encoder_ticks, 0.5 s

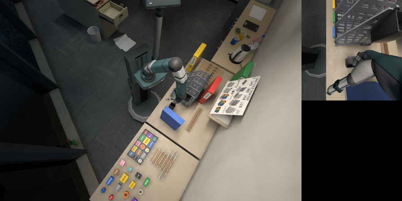R joints -18 34 128 24 -46, 356 80 955, -35 -56 -75, 29 69 -66, 70, tips 40 -14 121, 23 70 100, 5 72 105. Torso joints 768. Base. Camera 616 -417 2286, -28 24 -93, 59 81 3
1847,2435,3506,2321,1525,70,40,-14,121,23,70,100,5,72,105,768,0,0,2048

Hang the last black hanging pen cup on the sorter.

1882,2510,3467,2229,1938,69,15,-13,123,23,70,100,5,72,105,768,0,0,2048
